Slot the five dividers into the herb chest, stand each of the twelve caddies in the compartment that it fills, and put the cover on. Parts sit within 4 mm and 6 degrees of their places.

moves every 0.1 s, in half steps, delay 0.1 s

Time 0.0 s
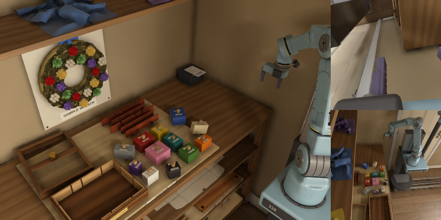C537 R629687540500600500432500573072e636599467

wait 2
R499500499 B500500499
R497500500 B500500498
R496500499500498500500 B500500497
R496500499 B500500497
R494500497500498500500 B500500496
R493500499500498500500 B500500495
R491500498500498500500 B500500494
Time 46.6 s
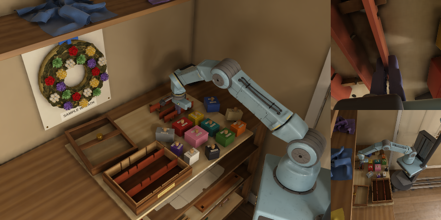C537 R519745568501600500567499425004e562652512

R500462500
R500444500
R495432485500496500500
R485428460499486501500
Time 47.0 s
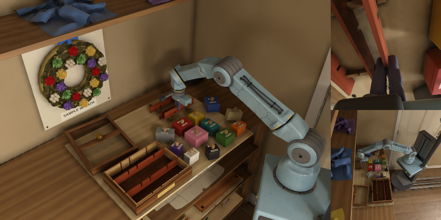C537 R519735568501600500567500425004e564646509

R475440432499474501500e513446461
R467460411500464503500
R460480395500460503500
R455492382500456503500
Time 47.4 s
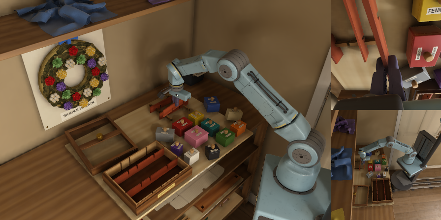C537 R513724552499600500581501441004e566635499

R455498382500456503500
R455500382500454503500
R457500381500454503500
R457500381502454504500
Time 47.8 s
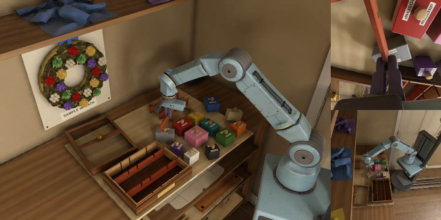C537 R503723526497600499596503472003e564630487

R455500382502456504500
R455500382502456504500
R455500382502454504500
R455500379502454504500
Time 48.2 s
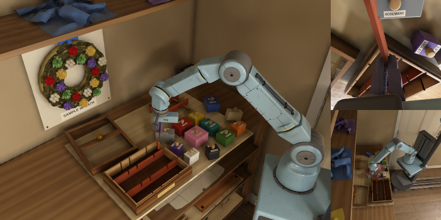C537 R493723500494600499600506506003e561628476

R457500381502454504500e482506460
R457500383502456504500e482510460
R455500382503456505500e478514456
R457502386504458504500
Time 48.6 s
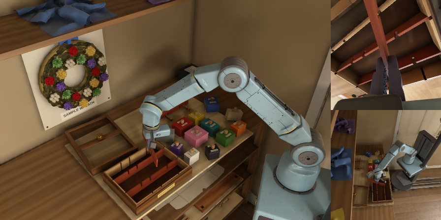C537 R485723477492600498593508536003e558629469

R463504397502460504500
R468510410502464504500
R475514432503474503500
R484518458501484501500
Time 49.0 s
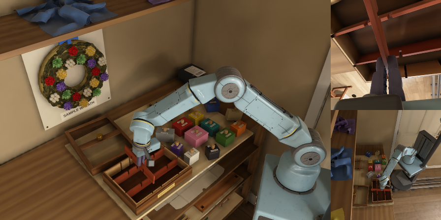C537 R476725453489599498576510564003e552635458

R492516479
hold
R500502497501500501500
hold
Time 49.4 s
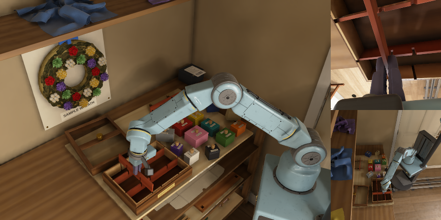C537 R474728449489599497573510568003e551636457

R500500500500500500500
R500502503501500501500
R499508504504500504500
R497512503504498504500
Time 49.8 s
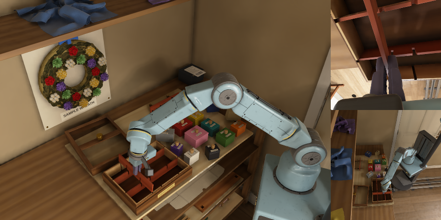C537 R474728449488599499573510568003e551636456

R499510504503498503500
R502506507501498501500
R503506505503496503500
R501508501503496500500
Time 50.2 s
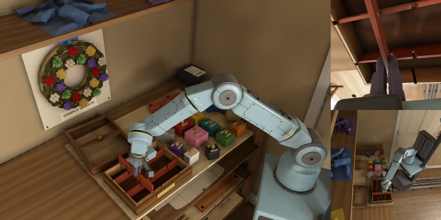C537 R474730450487599500572510569003e551636457

R503506497503498497500
R503506497500500494500
R504506496498502493500
R504506498495502493500
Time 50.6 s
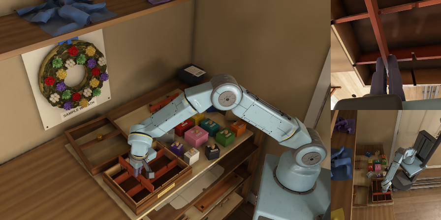C537 R474731449489599500572508569003e550638456

R504506498496504496500
R506506500496504496500
R507508501494506495500
R507510501497504495500
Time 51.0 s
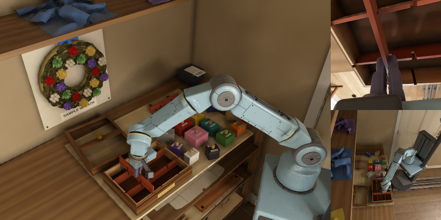C537 R474731449490599499574509567003e550638457

R503510500500502492500
R499508499505500491500
R496508499509498490500
R496506499508498491500
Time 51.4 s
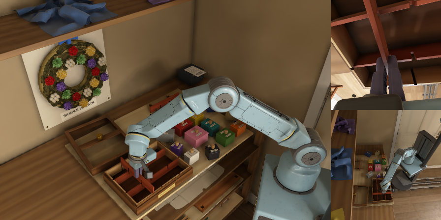C537 R475733449495600499575505566003e548640456

R496502499
hold
hold
R500510500500500500500
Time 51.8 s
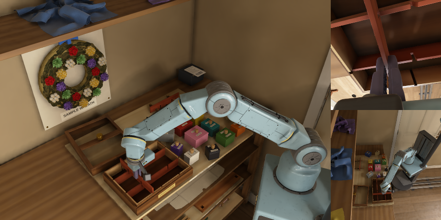C537 R474734449499600503574499567003e546643454

R500522500
R500530500
R500530500
R500526500
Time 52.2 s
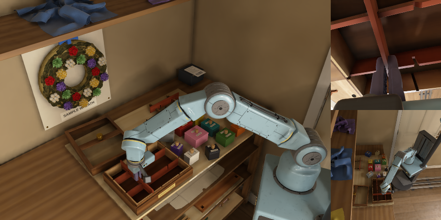C537 R474737449499600503574499567003e545645454

R500522500
hold
R500504500
hold
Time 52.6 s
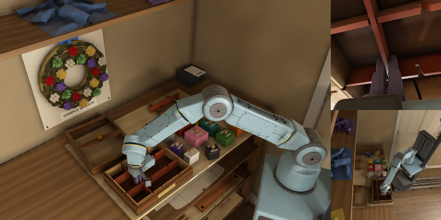C537 R474742449499600503574499567003e544647454

hold
R500502500500500500510
hold
hold
hold
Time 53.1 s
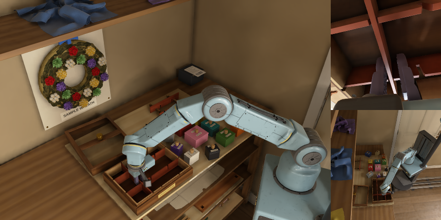C537 R474742449499600503574499567016e544647454

R499490499
R496476496
R496458502500498500500
R502440513499496499500
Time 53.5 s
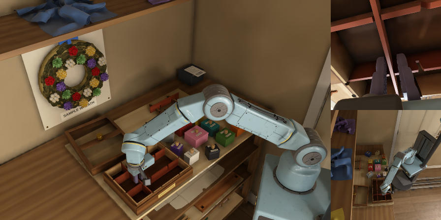C537 R474739449499600503574499567016e544646454

R514440542499486499500
R526460579500472500500
R536482610501462499500
R540494620500458497500
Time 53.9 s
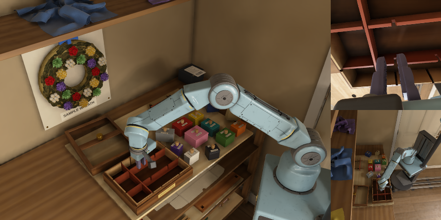C537 R479728465500600502560498580016e551637464

R540500617499458499500e530482586
R540500620500458500500e533486586
R542500627500458500500
R540500620499458499500
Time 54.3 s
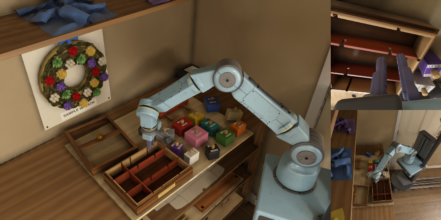C537 R488728491500600502532499595016e558634482

R541500622500456500500
R542500624500456500500
R539500618500458500500
R541500622501458499500
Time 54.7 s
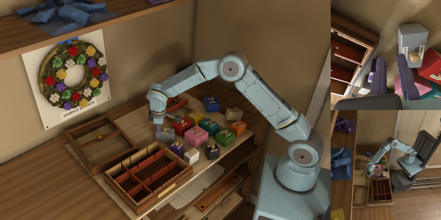C537 R497728517499600501500499600016e566635498

R541500622500458500500
R539500621500458500500
R541500622500456500500
R540500620499456499500
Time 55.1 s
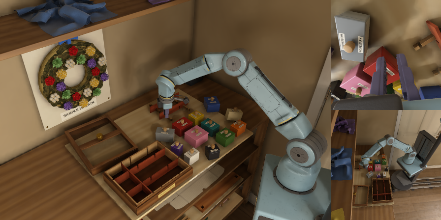C537 R505728541499600501473499596016e571638509

R539504615500458500500
R539510615500460500500
R535518604500464500500
R526530585500470500500
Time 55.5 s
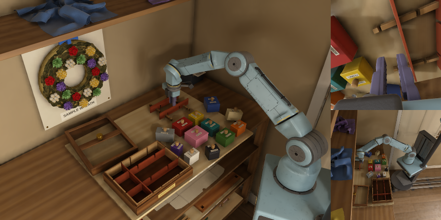C537 R515730568500600500442500582016e578650525

R519536560500478500500
R510538531500488500500
R502526510
R500514503
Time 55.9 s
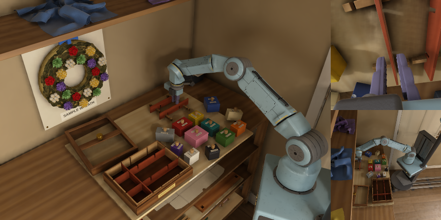C537 R517737577500600499434500575016e578658530

hold
hold
hold
R500514500
R499530501501500499500
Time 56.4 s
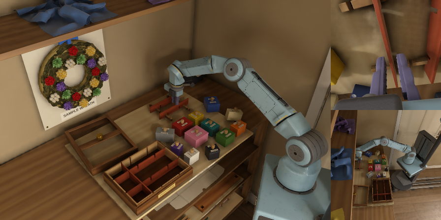C537 R517738577500600500434500575016e578658530

R497536503
R496528502
R499516501
hold
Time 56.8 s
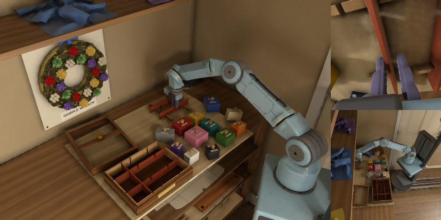C537 R517744577500600500434500575016e577662531

hold
hold
R500500500501500501484
hold
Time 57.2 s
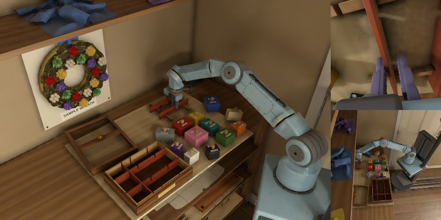C537 R517745577500600500434500575016e577662531

hold
hold
hold
R500500500
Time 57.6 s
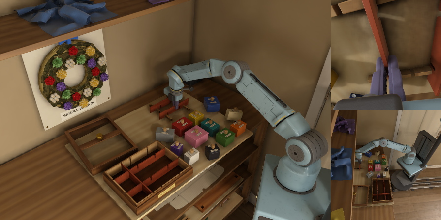C537 R517745577500600501434499575004e577662531

R500492500e504500504
R500480500
R500462500
R500444500
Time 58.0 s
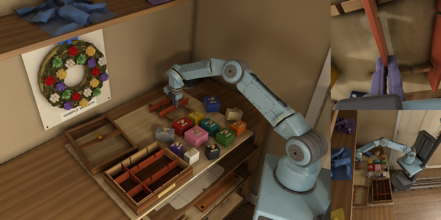C537 R517740577500600501434499575003e578660531

R496432486500506500500
R491428462499514501500
R481438432499524501500
R475460405499534501500
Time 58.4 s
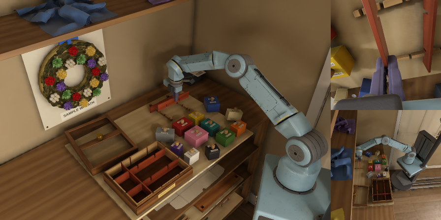C537 R515726569499600501442499582003e579648525

R471480391499540501500
R468492383497542503500
R467498379497544503500
R467500379497544503500e481464446
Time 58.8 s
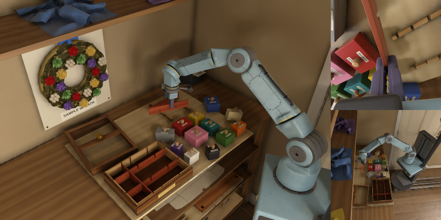C537 R508723545497600500470499595003e576637513

R466500376497546503500
R468500380497544503500
R467500379496544502500
R466500376496546502500
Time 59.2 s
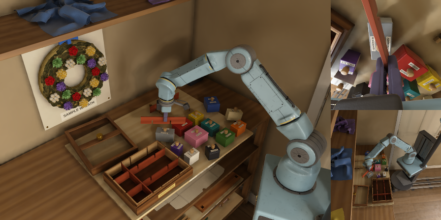C537 R500723518495600499503501600003e571630499

R467500379497546503500
R468500377496544504500
R467498379495544503500
R467500379495544503500
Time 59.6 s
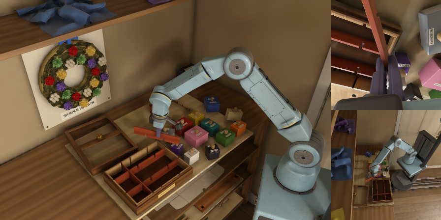C537 R493723491492600499536504593003e565627483

R468502380496544502500
R468502383496544502500
R470506393495540503500
R474510407495534503500
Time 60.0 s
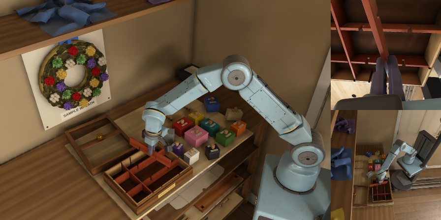C537 R486724466490599499563508577003e559627467

R482514430496524502500
R489518458497514500500
R495516482497508500500
hold
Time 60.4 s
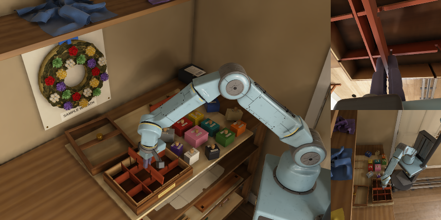C537 R483727456489599497573510568003e556630460

hold
hold
R497510503501500501500
R495518506
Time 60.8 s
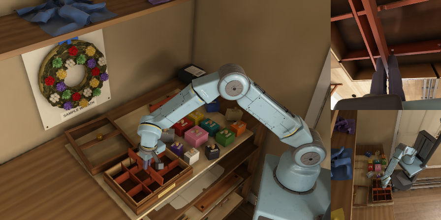C537 R483728456488599498573510568003e556630460

R497516506
R500508506501498501500
R503508505503496503500
hold
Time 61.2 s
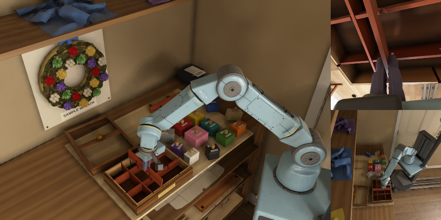C537 R483730456489599497572511568003e555631461

R504508501503498500500
R503508497504500498500
R501510496501500496500e493508502
R501506496497500495500
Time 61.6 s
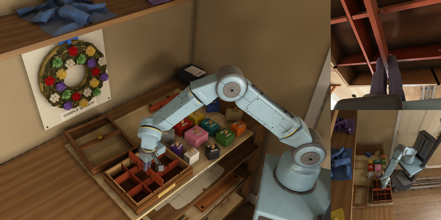C537 R483732456490599498572509569003e554632461

R504506498494504495500
R507506498494506495500
R507508498494506495500
R507510498495506493500
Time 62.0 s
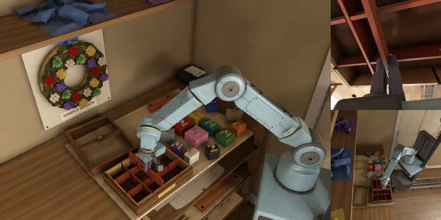C537 R483732457491600496574510566003e554632463

R504512498498504493500
R501514499501502490500
R497508500507498490500
R496506499508498491500
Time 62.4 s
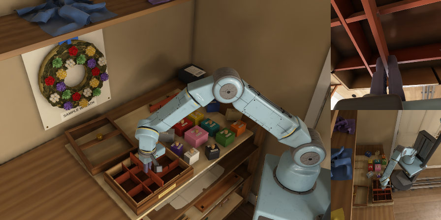C537 R483734457497600497575504566003e552635461

R496504499505498494500
hold
hold
R500508500500500500500
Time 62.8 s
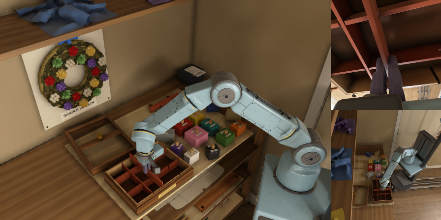C537 R483734457500600500575500566003e551637460

R500520500501500499500
R500530500
R500530500
R500526500
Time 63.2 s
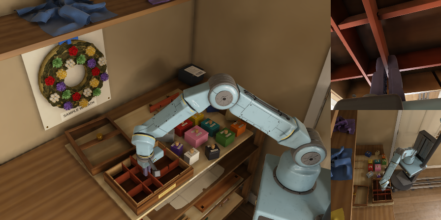C537 R483740457501600500575499566003e549640460

R500520500
hold
R500504500
hold
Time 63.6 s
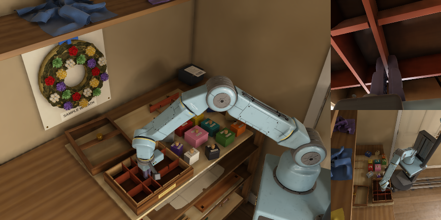C537 R483742457501600501575499566003e548641459

hold
R500500500500500500512
hold
hold
hold
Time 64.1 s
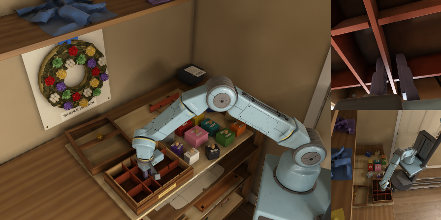C537 R483742456501600501575499566018e548641459

R497494497
R494480495
R496460502500502500500
R501440517501506501500
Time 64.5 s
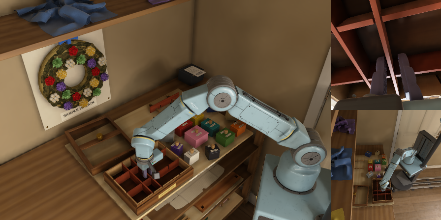C537 R483738456501600501575499566018e549639459

R505438548501516501500
R510456582503528503500
R513480608502536504500
R516490619502540504500
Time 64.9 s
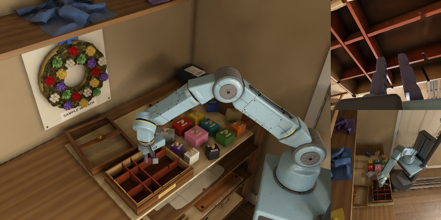C537 R484728472499600502586500550018e554633465

R518496621503542505500
R517500622503542505500
R518500626503544505500
R517500631503544505500e509510556
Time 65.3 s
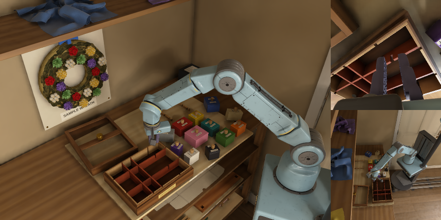C537 R488728499496600505598503521018e556633475

R518500626502544507500
R517500625502542507500
R517500622502542507500
R517500625502544507500
